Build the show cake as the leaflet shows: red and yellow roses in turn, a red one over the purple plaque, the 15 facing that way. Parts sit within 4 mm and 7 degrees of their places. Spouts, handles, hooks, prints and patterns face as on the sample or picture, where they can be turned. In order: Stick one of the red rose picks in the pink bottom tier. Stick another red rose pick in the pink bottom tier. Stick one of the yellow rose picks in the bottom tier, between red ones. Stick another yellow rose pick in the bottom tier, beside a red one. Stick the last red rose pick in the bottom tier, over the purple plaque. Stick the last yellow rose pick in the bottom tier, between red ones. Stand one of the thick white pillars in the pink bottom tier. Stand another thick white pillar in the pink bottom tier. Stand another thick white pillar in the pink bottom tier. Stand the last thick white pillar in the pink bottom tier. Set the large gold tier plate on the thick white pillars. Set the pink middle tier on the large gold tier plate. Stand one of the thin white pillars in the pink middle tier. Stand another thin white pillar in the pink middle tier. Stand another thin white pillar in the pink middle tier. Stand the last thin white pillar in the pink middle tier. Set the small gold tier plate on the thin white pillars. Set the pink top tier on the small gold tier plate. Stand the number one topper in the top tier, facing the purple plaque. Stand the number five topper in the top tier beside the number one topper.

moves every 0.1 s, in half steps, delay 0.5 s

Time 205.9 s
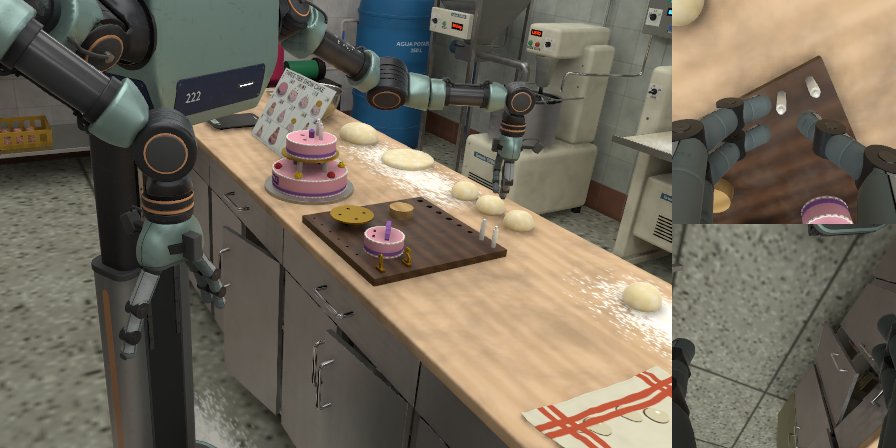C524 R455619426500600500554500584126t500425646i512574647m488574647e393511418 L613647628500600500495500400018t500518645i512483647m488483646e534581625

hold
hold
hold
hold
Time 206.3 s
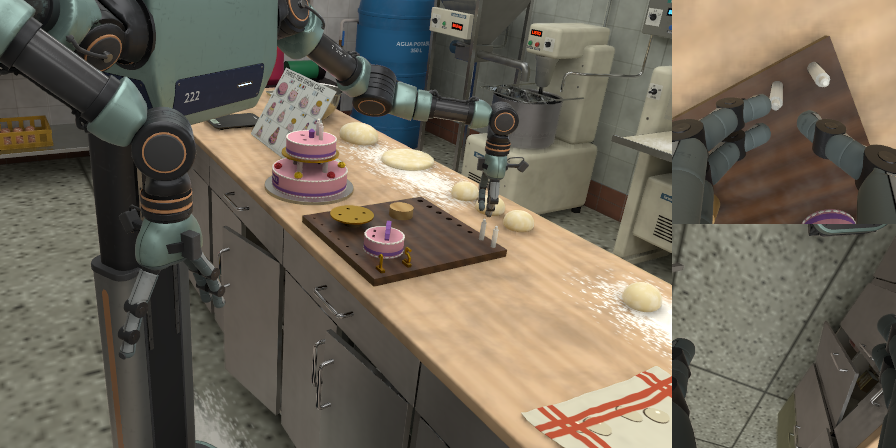C524 R455619426500600500554500584126t500425646i512574647m488574647e393511418 L607659627500600499496499400018t500518645i512483647m488483646e528587628

L498510504
L495524508
L496534506
L496538502502500500500
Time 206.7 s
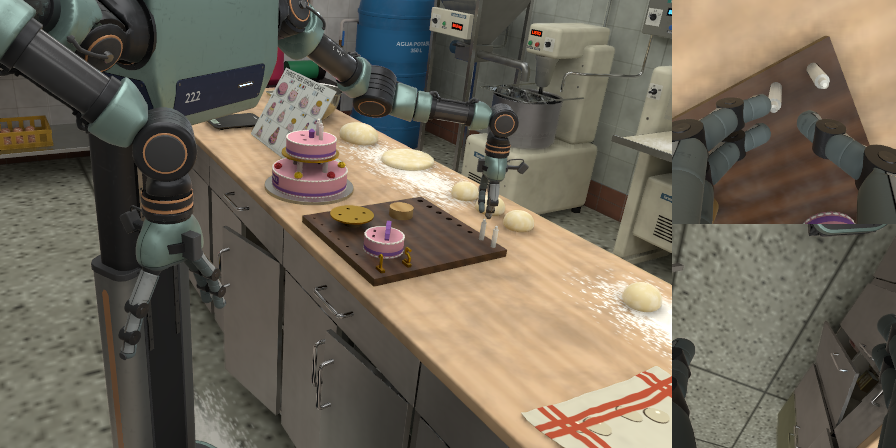C524 R455619426500600500554500584126t500425646i512574647m488574647e393511418 L607659627500600499496499400018t500518645i512483647m488483646e528587628

L496534500
L498522500500500500500
L498510500
hold
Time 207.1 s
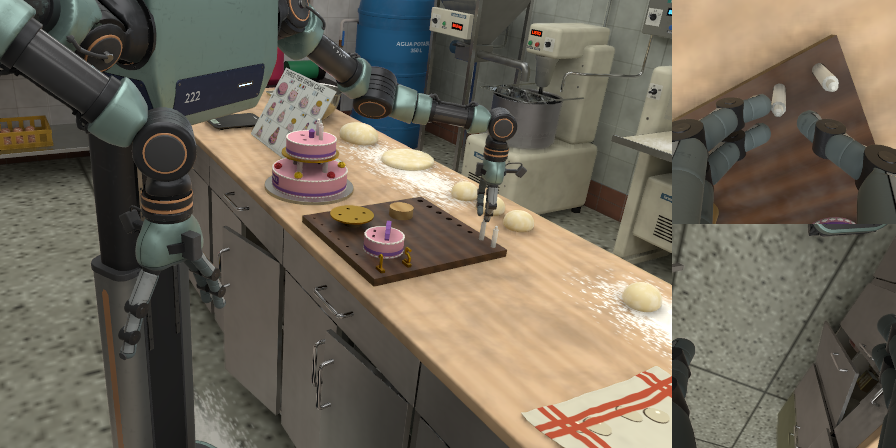C524 R455619426500600500554500584126t500425646i512574647m488574647e393511418 L607662629500600500496500400018t500518645i512483647m488483646e528588627

hold
hold
Lt500495500i500505500m500504500
hold
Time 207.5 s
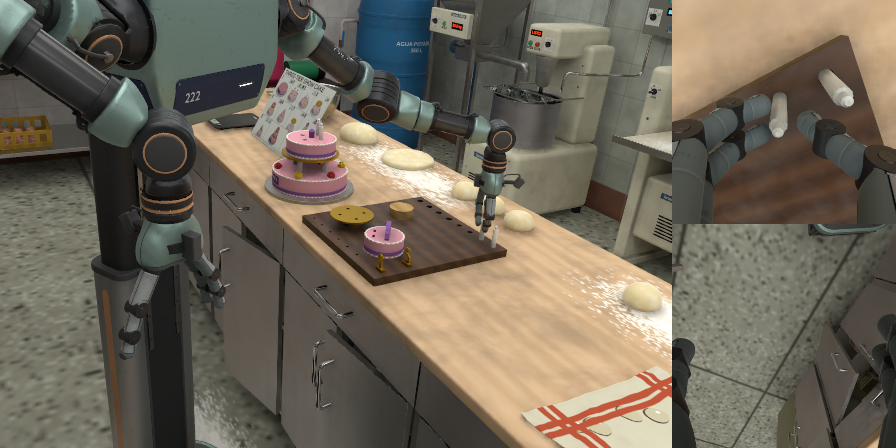C524 R455619426500600500554500584126t500425646i512574647m488574647e393511418 L607669629500600500496500400018t500518645i512483647m488483646e530589623

Lt500495500i500505500m500504500
L498498502t500495500i500506500m500505500
Lt500495500i500505500m500505500
L498494502t500495500i500506500m500505500
L498484500t500501500i500501500m500502500
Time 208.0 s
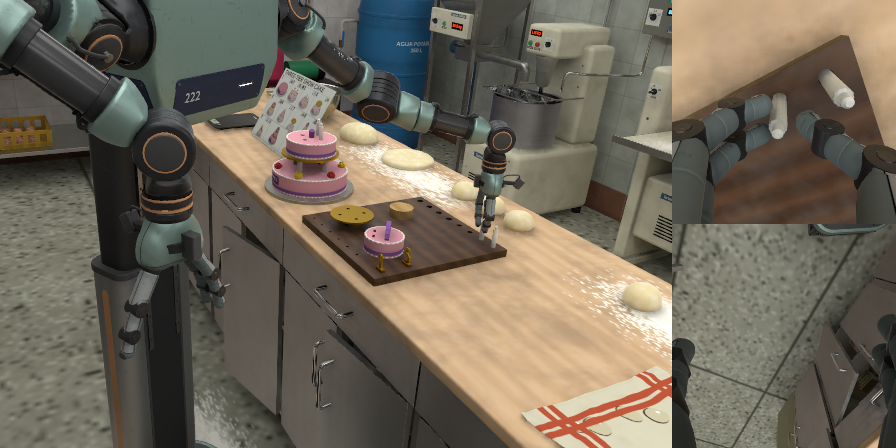C524 R455619426500600500554500584126t500425646i512574647m488574647e393511418 L607669628500600500496500400015t500516645i512485647m488484646e530589623

L496474500t500496498i500504498m500503499
L498460502500504500500t500492496i500506497m500506497
L498446502502510500500t500488494i500508496m500508496
L500426500502518498500t500489495
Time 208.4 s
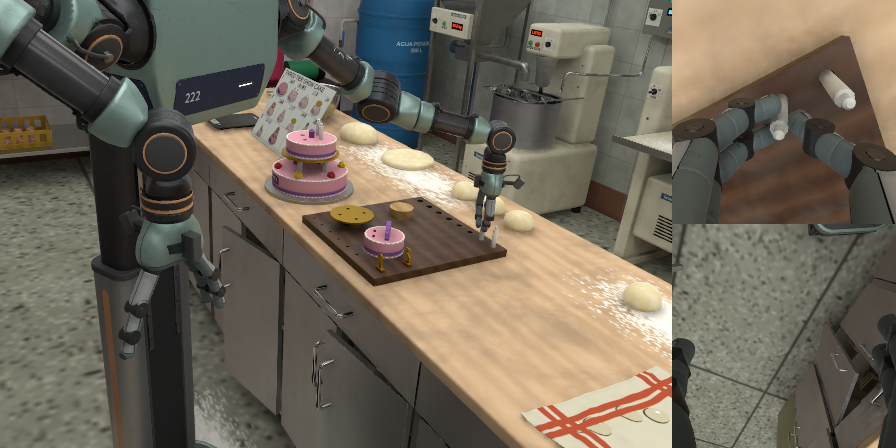C524 R455619426500600500554500584126t500425646i512574647m488574647e393511418 L607669629500600500496500400004t500511646i512490647m488489647e530589622

L502414502502524500500
L504404502502526500500m500508497
L506400502502528500500i500506498
L510400503502528500500
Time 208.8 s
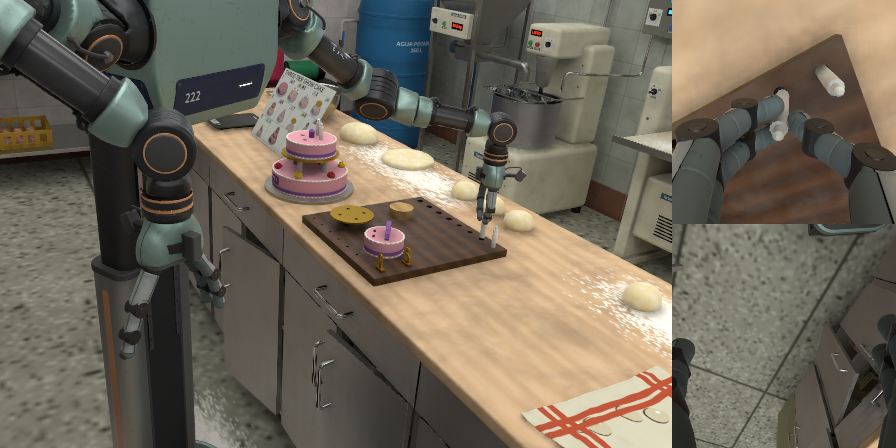C524 R455619426500600500554500584126t500425646i512574647m488574647e393511418 L607663629500600500494500400002t500510645i512492647m488490646e529588626

L514402503502528498500
L516408503502528498500
L516416505502524500500
L518432505502520500500
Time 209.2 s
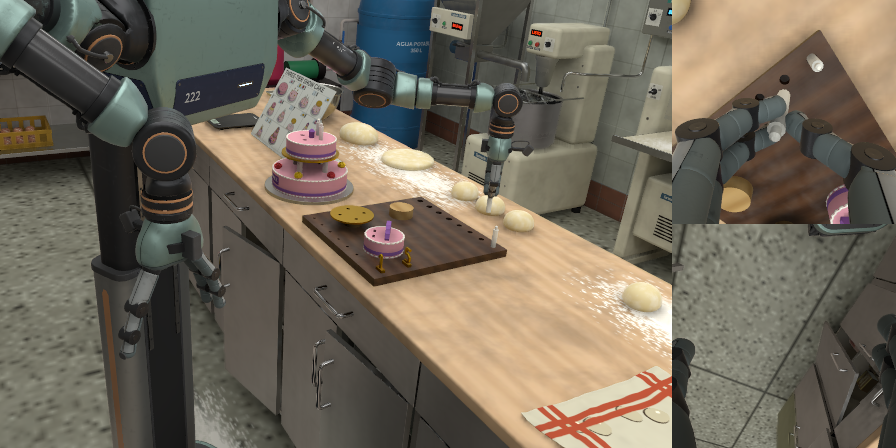C524 R455619426500600500554500584126t500425646i512574647m488574647e393511418 L608644629501600502476502403000t500509644i512493646m488490646e528583633

L518454503502516500500
L510476503i500505498m500509496
L500492500
hold
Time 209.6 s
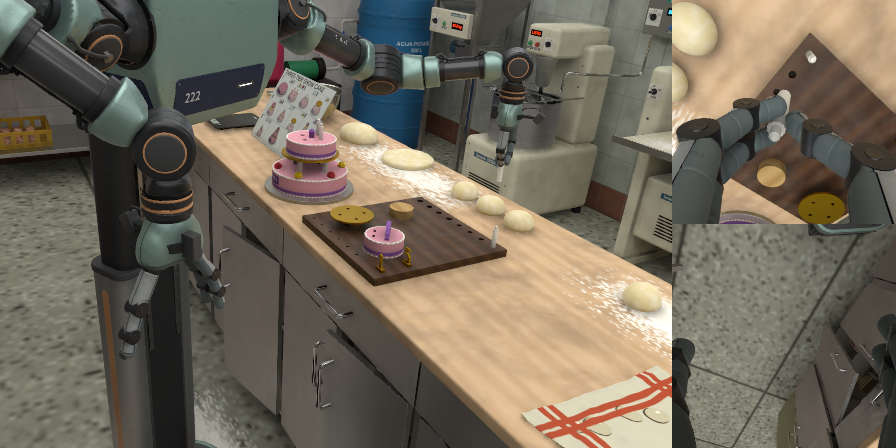C524 R455619426500600500554500584126t500425646i512574647m488574647e393511418 L612623630502600504456504410000t500509644i512494646m488490646e531576635

L496498502
hold
B499499506
B497497516
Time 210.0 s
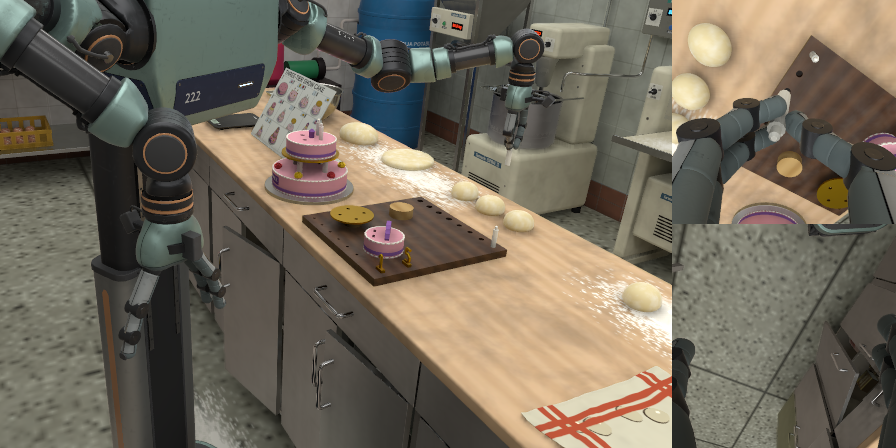C524 R455619426500600500554500584126t500425646i512574647m488574647e393511418 L615615630502600504448505415000t500509644i512494646m488490646e536572631

B495494528
B494492538
B493491548
B491489556
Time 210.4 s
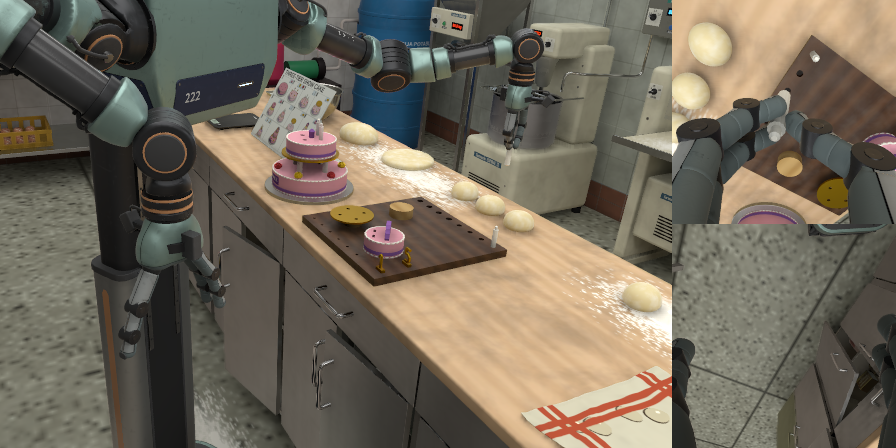C524 R455619426500600500553500585126t500425646i512574647m488574647e393511418 L615615631502600504448505415000t500509644i512494646m488490646e536572631

B490487563
B489486570
B488485575
B488485577
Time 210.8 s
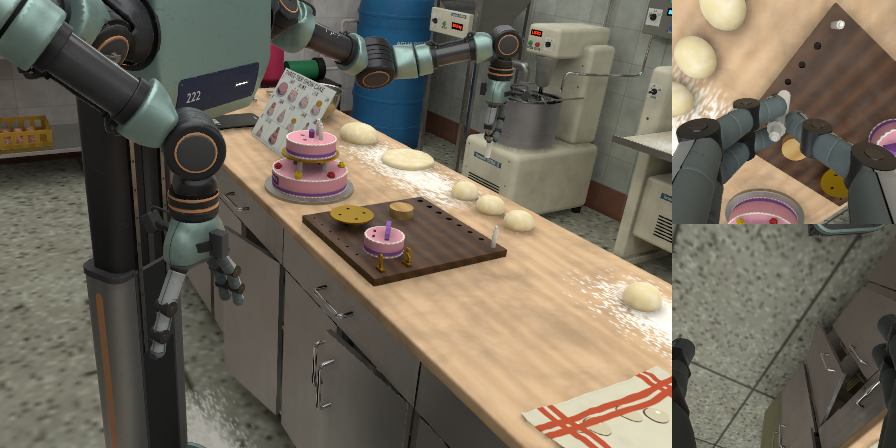C524 R464619428500600500545500589126t500425646i512574647m488574647e401511414 L603615647502600505457505410000t500509644i512494646m488490646e526572639

B488484578
B489485576
B489485572
B489486569
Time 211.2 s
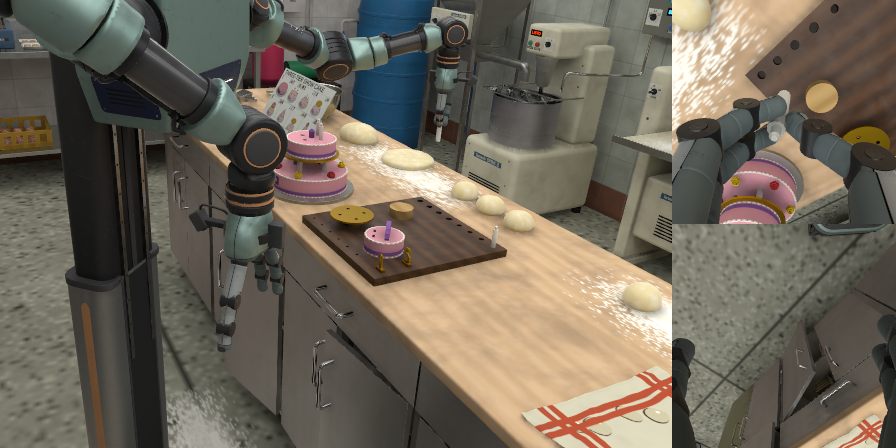C524 R481619435500600500526500596126t500425646i512574647m488574647e421511409 L573615678501600505475505403000t500509644i512494646m488490646e501572653

B490487563
B492490554
B493492544
B494493535
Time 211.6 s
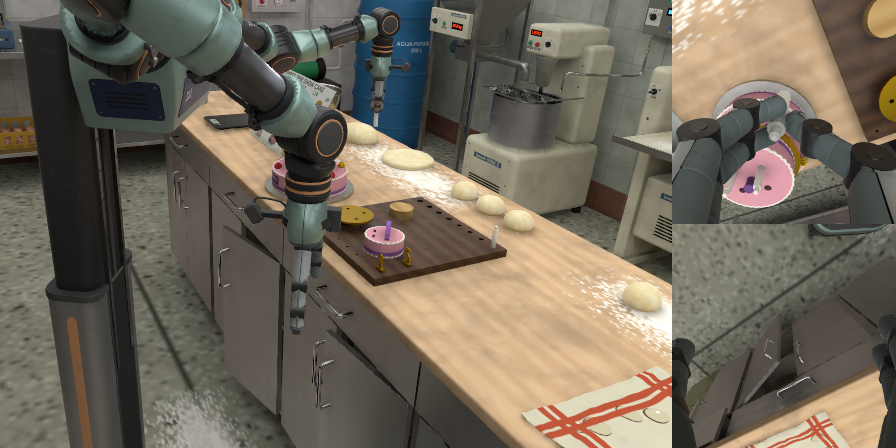C524 R498619447500600500503500600126t500425646i512574647m488574647e446511408 L531615705500600505499505400000t500509644i512494646m488490646e467572664

B496495524
Lt500492497m500510496 B498498513
hold
hold
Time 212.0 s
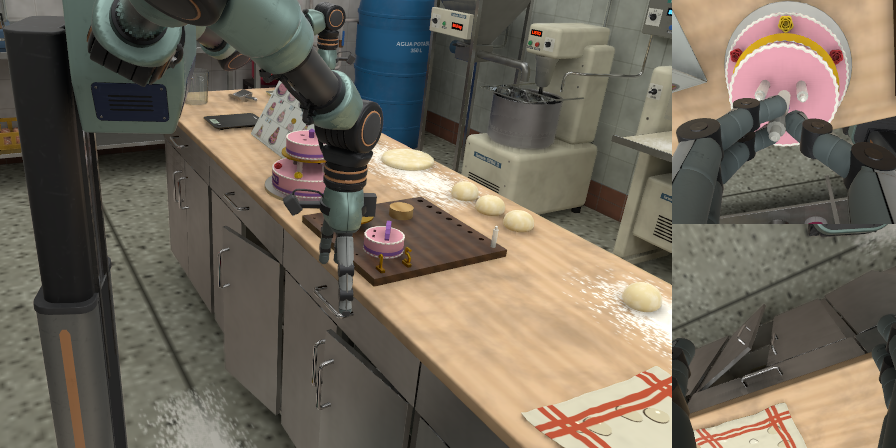C524 R509619459500600500485500599126t500425646i512574647m488574647e466511412 L495614719499600505517505402000t500509644i512494646m488490646e438572667

hold
hold
hold
hold
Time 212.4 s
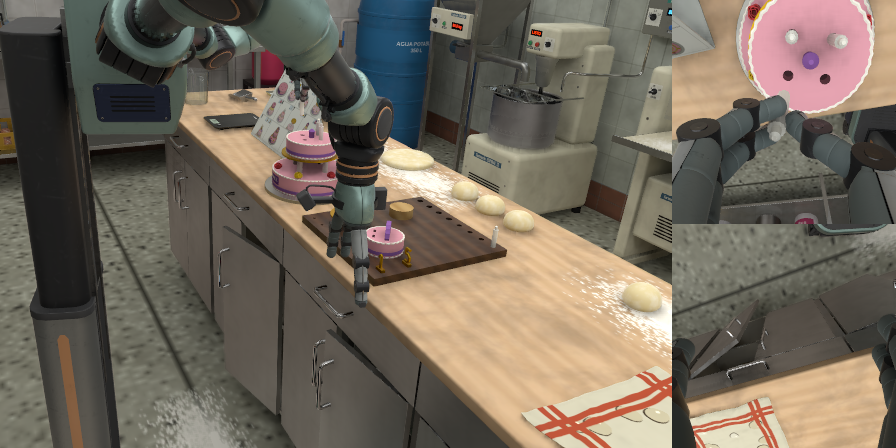C524 R512619464500600500479500598126t500425646i512574647m488574647e474511415 L482615722499600505523505403000t500509645i512494646m488490646e425572667

L499512496
L502528496
L503542495501500502500
L502548496
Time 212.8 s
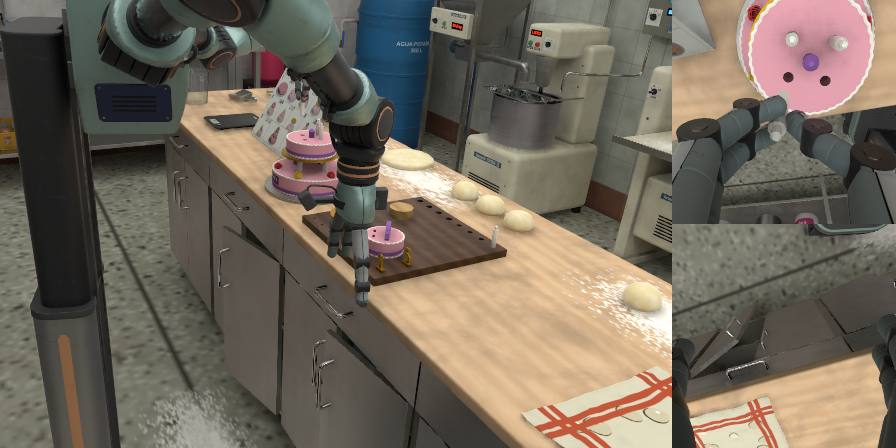C524 R512619464500600500479500598126t500425646i512574647m488574647e474511415 L483615722498600505523505403000t500509645i512494646m488490646e426572667

L500542497501498502500
L500530497
L499512498
hold
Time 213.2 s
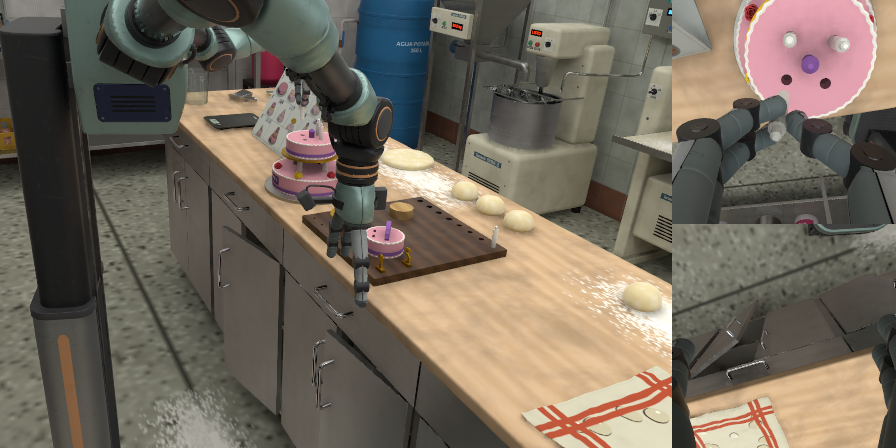C524 R512619464500600500479500598126t500425646i512574647m488574647e474511415 L483621721498600505523505403000t500509645i512494646m488490646e426575666

hold
hold
L497506497501500502500
L497516497
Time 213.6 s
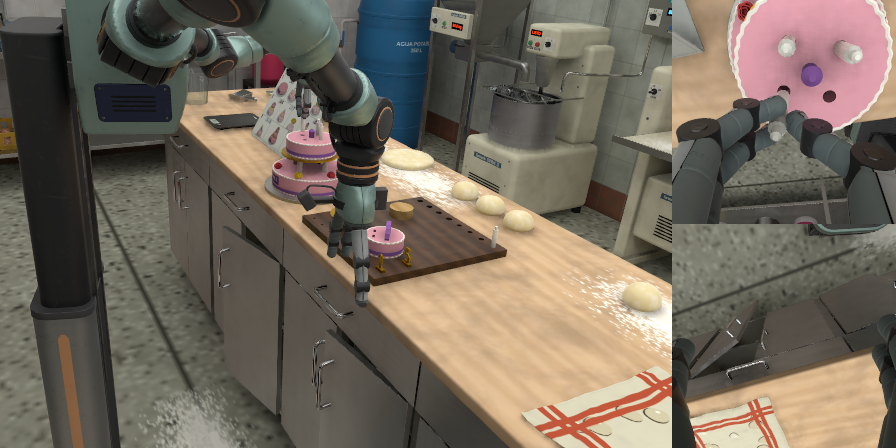C524 R512619464500600500479500598126t500425646i512574647m488574647e474511415 L484628721497600505524506403000t500509645i512494646m488490646e427577664

L499518496
L497512497
L496506498
hold
hold
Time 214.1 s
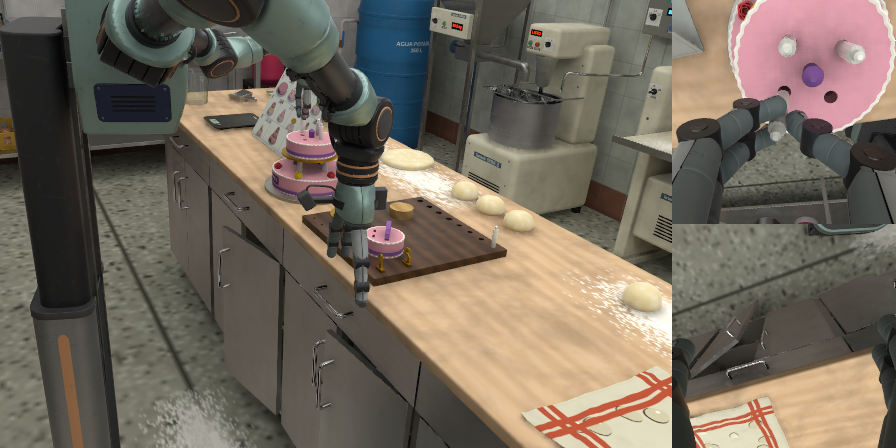C524 R512619464500600500479500598126t500425646i512574647m488574647e474511415 L484628721497600506524507403000t500509645i512494646m488490646e427577664

Lt500491496i500504498m500510495
L499502498
L499508498i500506497m500507497
L497512500
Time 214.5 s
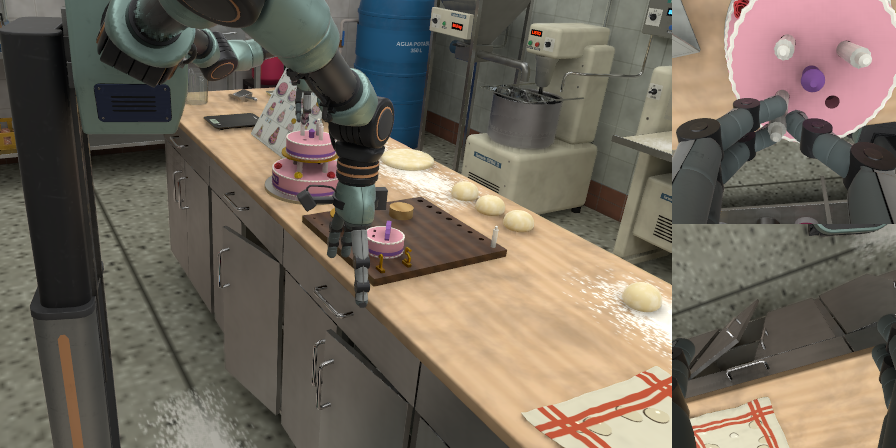C524 R512619464500600500479500598126t500425646i512574647m488574647e474511415 L484631721496600506524507403000t500509645i512494646m488490646e427579664

L497516500
L499518498
L499518498
L497518500
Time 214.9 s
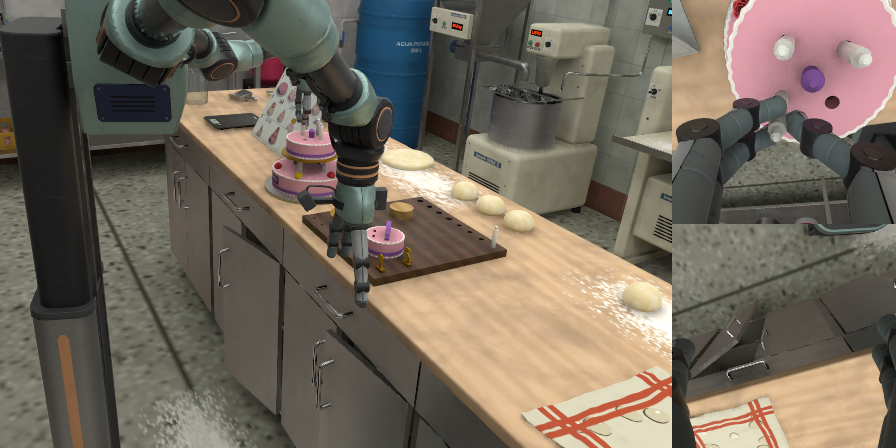C524 R512619464500600500479500598126t500425646i512574647m488574647e474511415 L484632721496600506524507403000t500509645i512494646m488491646e427579663

L497512500
hold
hold
hold
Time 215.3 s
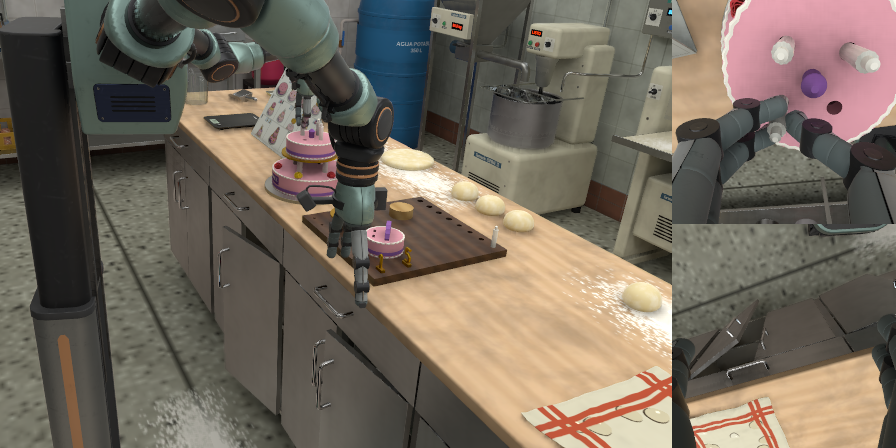C524 R512619464500600500479500598126t500425646i512574647m488574647e474511415 L484635721496600506524507403000t500509645i512494645m488490646e428579663

Lt500493497i500504498m500507498
Lt500500499i500498500m500501499
Lt500507500i500492501m500496500
Lt500509501i500490501m500494500
Lt500510502i500489502m500494501
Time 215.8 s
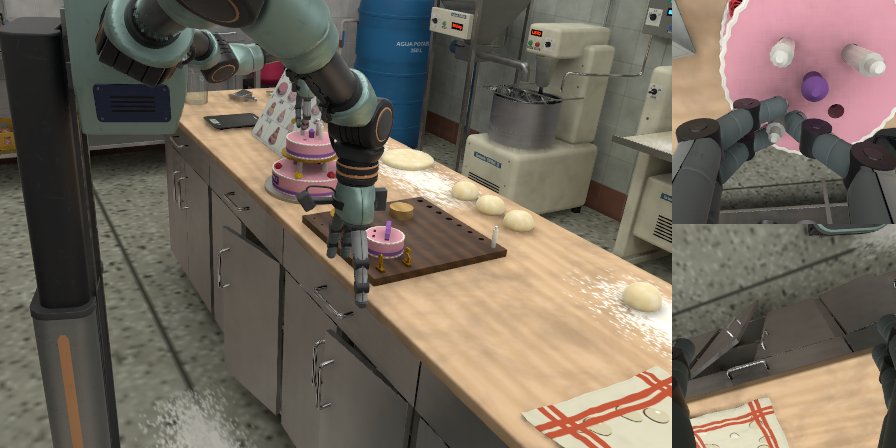C524 R512619464500600500479500598126t500425646i512574647m488574647e474511415 L484636721496600506524507403000t500508644i512494645m488490646e429580662

Lt500505501i500491501m500495501
Li500497501m500498501
L497496497500500500500
L497498497i500501500
L497502497m500501500
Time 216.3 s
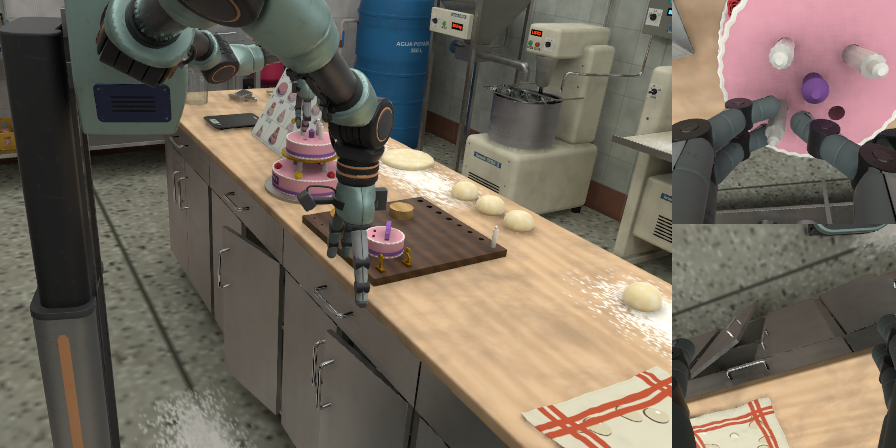C524 R512619464500600500479500598126t500425646i512574647m488574647e474511415 L484637721496600506524507403012t500515645i512487646m488486646e429580662

L499506498
L497508500i500501500
L497506500
hold
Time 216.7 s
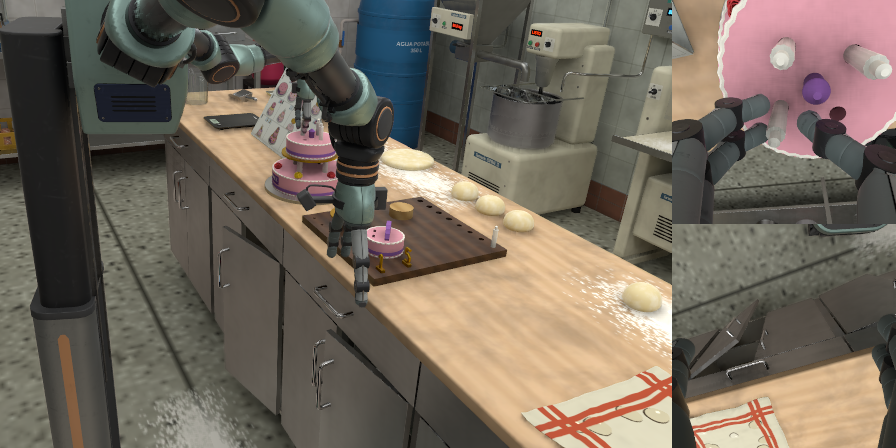C524 R512619464500600500479500598126t500425646i512574647m488574647e474511415 L484637721496600506524507403019t500518645i512482647m488482647e429580662

L497498497
hold
hold
L499490498
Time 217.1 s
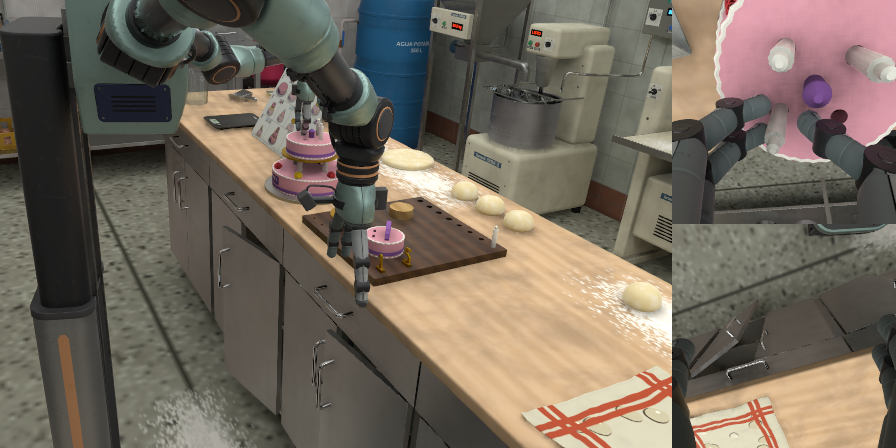C524 R512619464500600500479500598126t500425646i512574647m488574647e474511415 L484639721496600506524506403018t500518645i512483647m488483647e429580662

L499480498
L497468497
L496460498500498500500
L496456498499486498500
L497452497499470498500
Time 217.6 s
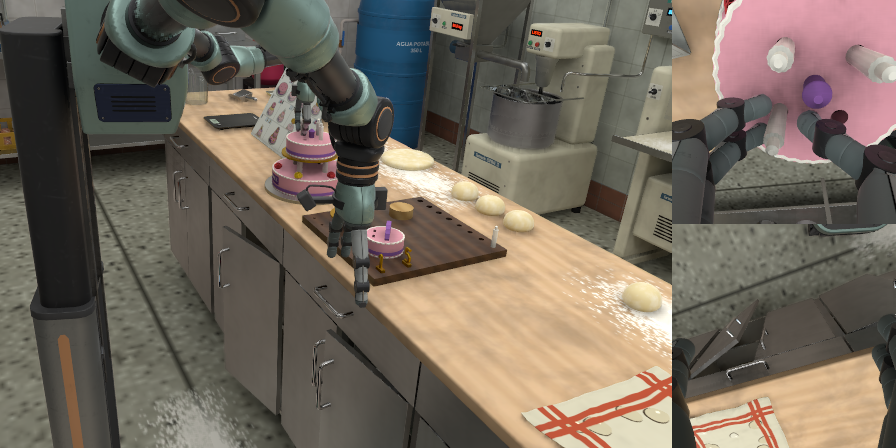C524 R512619464500600500479500598126t500425646i512574647m488574647e474511415 L484639721496600506524507403018t500518645i512483647m488483647e429580662

L497458500497450497500
L497466500497438497500
L496470498497434497500
L495470497496432495500
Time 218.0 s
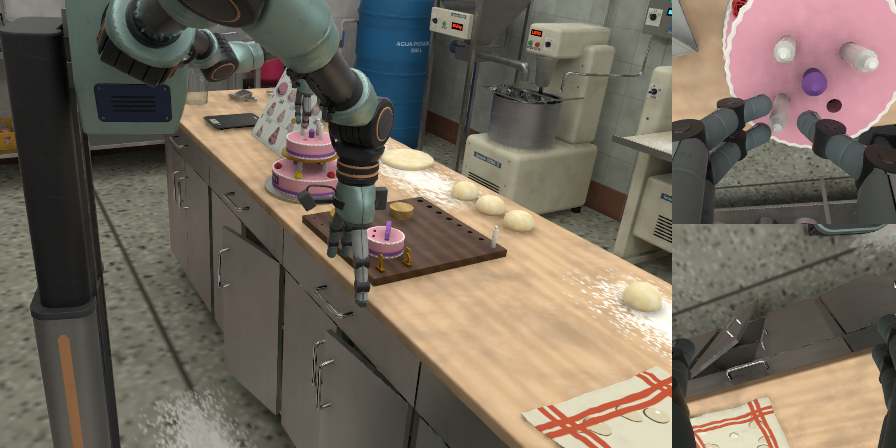C524 R512619464500600500479500598126t500425646i512574647m488574647e474511415 L484632721496600506525506403018t500518645i512483647m488483647e428579663

L492472497498434494500
L490474495499440496500
L488480495500452497500
L488486495500462497500
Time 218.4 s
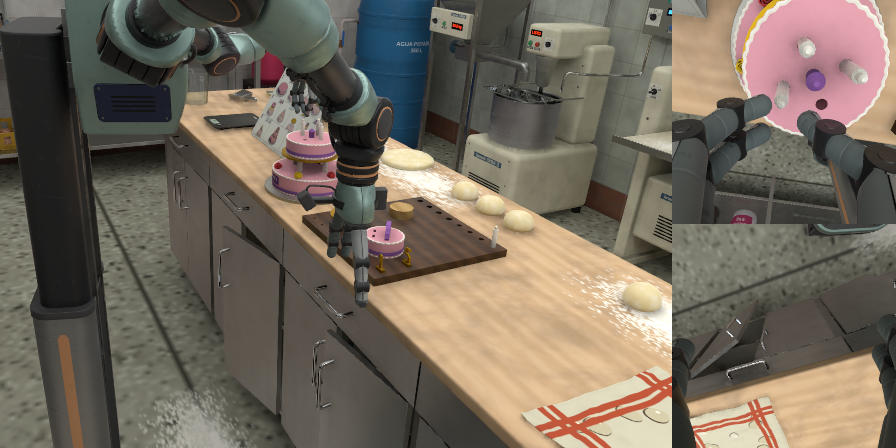C524 R512619464500600500479500598126t500425646i512574647m488574647e474511415 L484624721497600503561504421018t500518645i512483647m488483647e429576665

L492492497499478498500
hold
hold
hold
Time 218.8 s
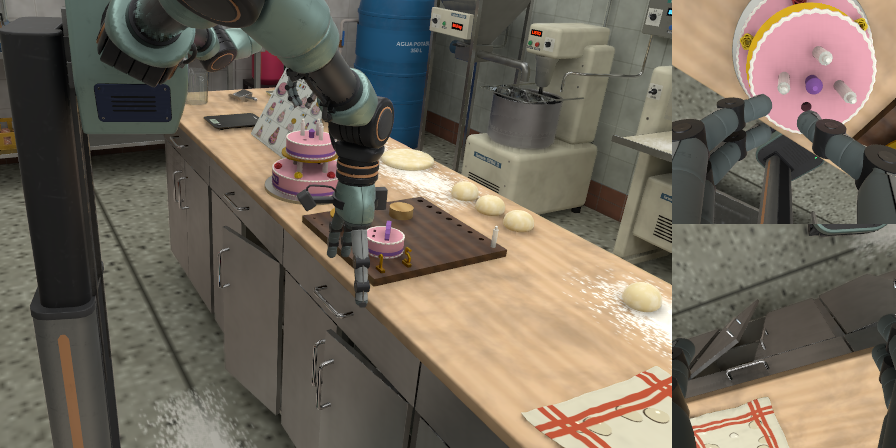C524 R512619464500600500479500598126t500425646i512574647m488574647e474511415 L483619721499600500590501457018t500518645i512483647m488483647e426573666

L497498497
B502500494
B505501484
B508501472
